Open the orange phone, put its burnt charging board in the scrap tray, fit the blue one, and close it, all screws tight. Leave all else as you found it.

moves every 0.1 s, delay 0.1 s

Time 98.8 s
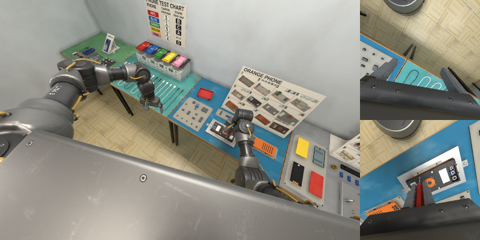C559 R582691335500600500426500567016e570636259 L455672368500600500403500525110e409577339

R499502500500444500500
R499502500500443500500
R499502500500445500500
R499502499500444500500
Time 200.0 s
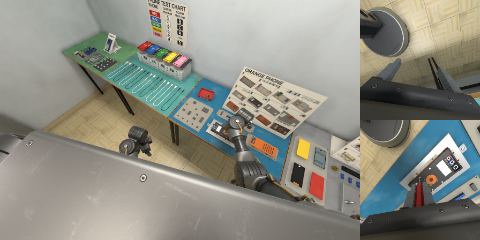C559 R583691334500600500469500595016e570634264 L447698312500600500462500592094e443643236

R500502499500556500500
R499502499500556500500e494496509
R499502499500556500500e497500502
R499502499500555500500e499501498
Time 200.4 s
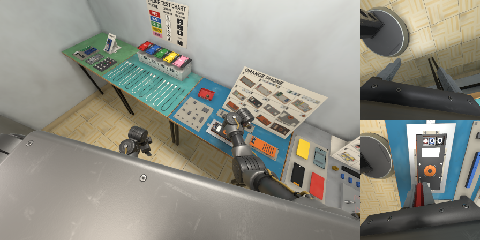C559 R583691334500600500547500588016e568631269 L447698312500600500462500592094e443643236

R499502499501555500500e498501498
R499502499500556500500e497501499
R499502499500556500500e498501499
R499501499500551500500e499501498
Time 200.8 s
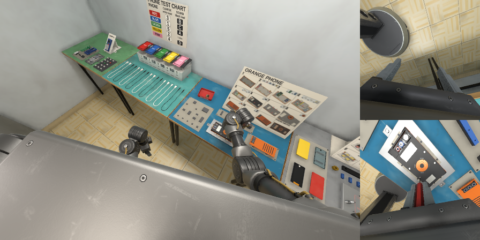C559 R583691334500600500596500528016e568631269 L447698313500600500462500592094e443643236

R500498499500529500500
R500495500500502501500
R500495500500473500500
R500497500500454500500
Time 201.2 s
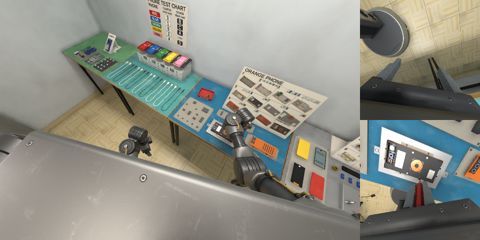C559 R583690334500600500600500501016e569631268 L447698312500600500462500592094e443643236

R501499500500445500500
R501500501501444501500
R501500500500443501500
R500500500500444500500
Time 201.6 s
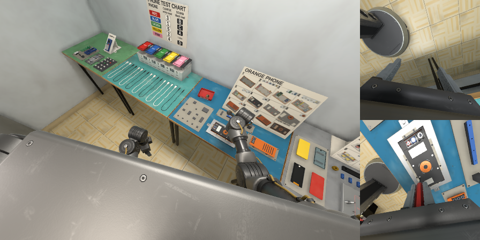C559 R583690334500600500569500573016e571634263 L447698312500600500462500592094e443643236

R501500501501444500500
R500500501501443500500
R500500501500444500500
R500500501500444500500
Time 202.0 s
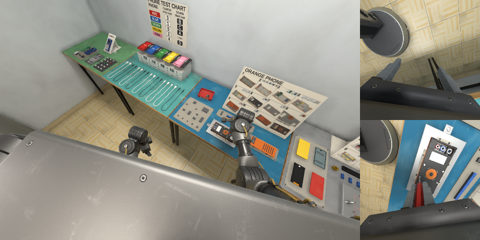C559 R583689334500600500493500600016e571636259 L447698312500600500462500592094e443643236

R500500501500444501500
R499500500500444500500
R499500500500444500500
R499500500500444500500
